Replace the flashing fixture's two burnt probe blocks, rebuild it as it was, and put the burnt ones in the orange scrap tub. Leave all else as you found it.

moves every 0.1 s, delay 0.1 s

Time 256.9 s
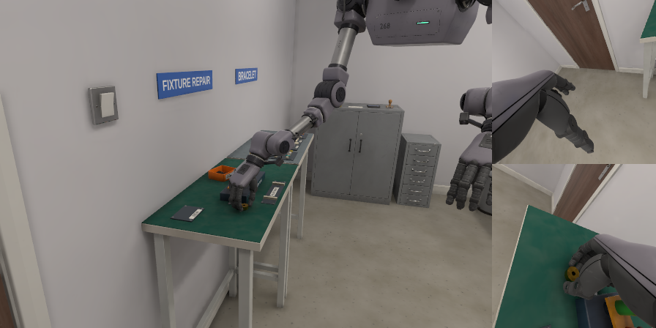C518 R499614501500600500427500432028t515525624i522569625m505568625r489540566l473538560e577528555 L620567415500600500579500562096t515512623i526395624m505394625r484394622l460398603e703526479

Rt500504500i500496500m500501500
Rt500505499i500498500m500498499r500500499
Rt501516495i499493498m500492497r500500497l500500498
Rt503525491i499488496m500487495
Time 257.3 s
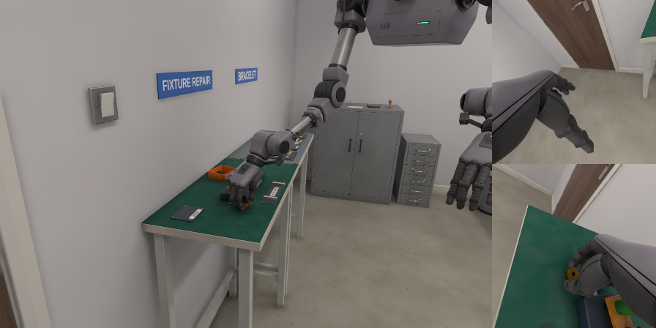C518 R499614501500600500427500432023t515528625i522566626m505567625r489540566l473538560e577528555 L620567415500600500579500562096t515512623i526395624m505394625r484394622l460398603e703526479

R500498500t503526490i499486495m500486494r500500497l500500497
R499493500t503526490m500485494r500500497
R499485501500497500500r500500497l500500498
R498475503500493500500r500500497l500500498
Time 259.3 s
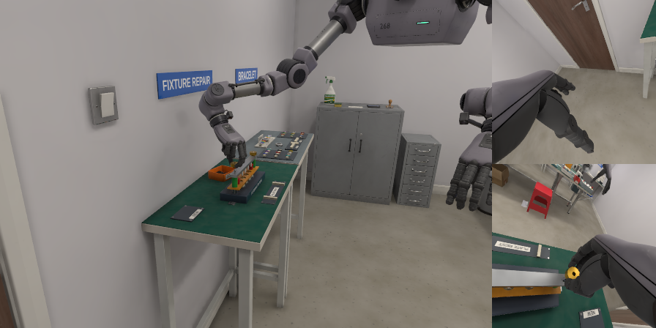C518 R491583521500600500571500430020t515530624i522564625m505566625r488543556l472540551e542510560 L620567415500600500579500562096t515512623i526395624m505394625r484394622l460398603e703526479

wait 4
R499502501
R499503503500500501500
R499503502
R500504501
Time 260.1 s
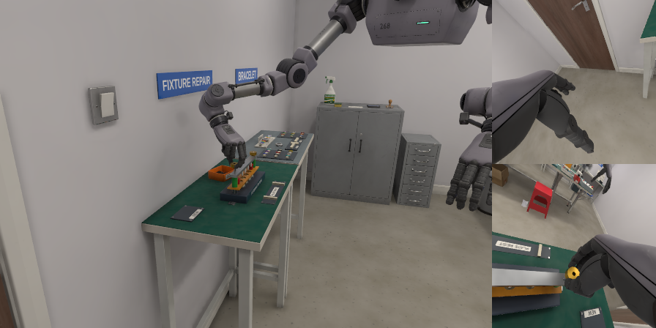C518 R490584521500600500571500429020t515530624i522564625m505566625r488543556l472540551e542510560 L620567415500600500579500562096t515512623i526395624m505394625r484394622l460398603e703526479

R500503499
R500502498
R501501500
hold
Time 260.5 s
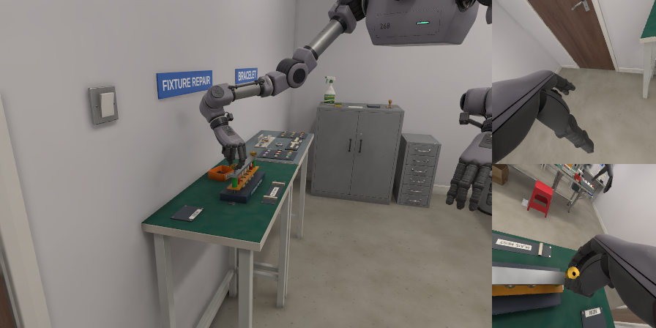C518 R490585521500600500571501429020t515530624i522564625m505566625r488543556l472540551e541509559 L620567415500600500579500562096t515512623i526395624m505394625r484394622l460398603e703526479

R500500502
R499500502
R498500501
R498500500
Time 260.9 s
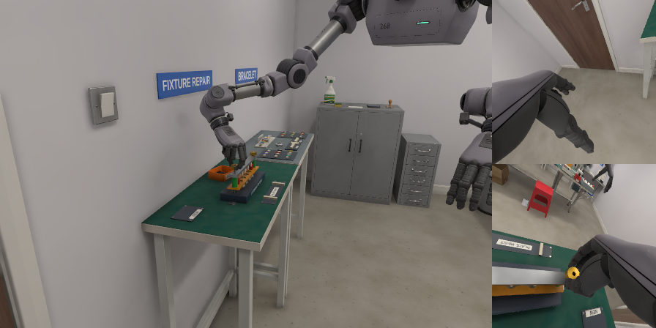C518 R491586522500600500571500429020t515530624i522564625m505566625r488543556l472540551e542510560 L620567415500600500579500562096t515512623i526395624m505394625r484394622l460398603e703526479

R498500499
R498500499
R499501499
R500501500
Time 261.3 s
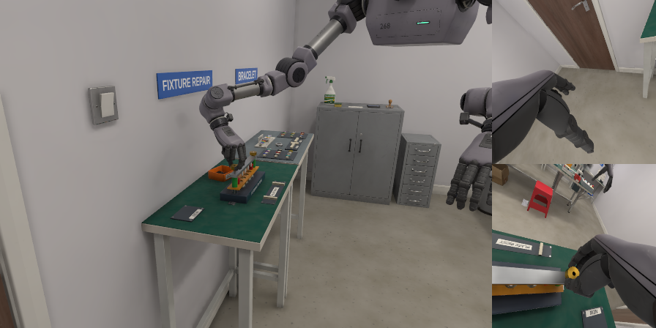C518 R490586521500600500571500429020t515530624i522565625m505566625r488543556l472540551e541509559 L620567415500600500579500562096t515512623i526395624m505394625r484394622l460398603e703526479

hold
hold
hold
R499502500
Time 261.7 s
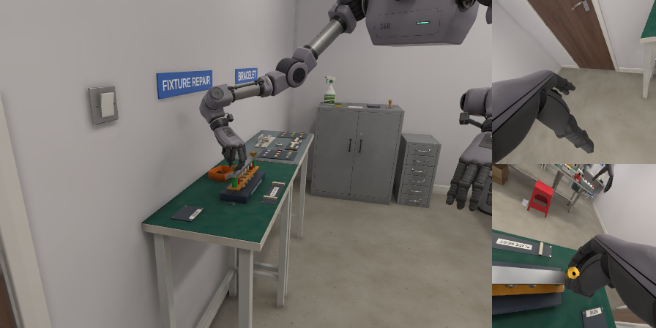C518 R490586521500600500571500429020t515530624i522565625m505566625r488543556l472540551e541509559 L620567415500600500579500562096t515512623i526395624m505394625r484394622l460398603e703526479

R500504500
R500505500
R500504500
R499502500
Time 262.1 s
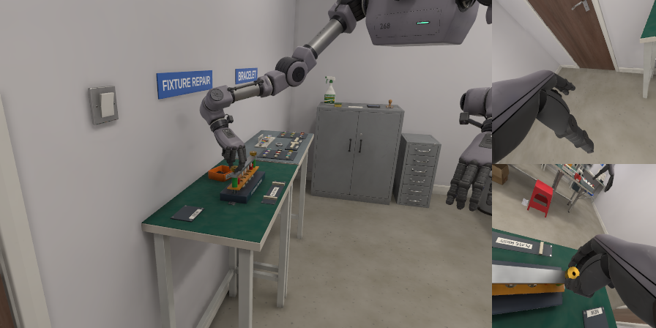C518 R491588521500600500571500429020t515530624i522565625m505566625r488543556l472540551e540508558 L620567415500600500579500562096t515512623i526395624m505394625r484394622l460398603e703526479

hold
hold
R499501500500512500500t502523492i499487496m500487495
R499501500500524500500t502520493i499488497m500488496
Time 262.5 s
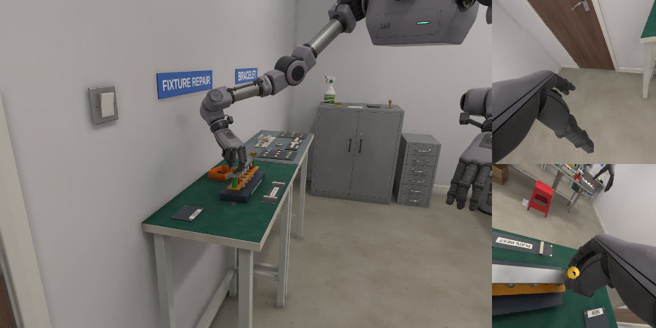C518 R491588521500600500571500429020t515530624i522565625m505566625r488543556l472540551e540507558 L620567415500600500579500562096t515512623i526395624m505394625r484394622l460398603e703526479

R500501500500528501500t501518494i499489497
R500501500500530501500t501517495i499490497m500489496
R500501500500530500500t501516495m500490496
R499501500500527500500i499491498
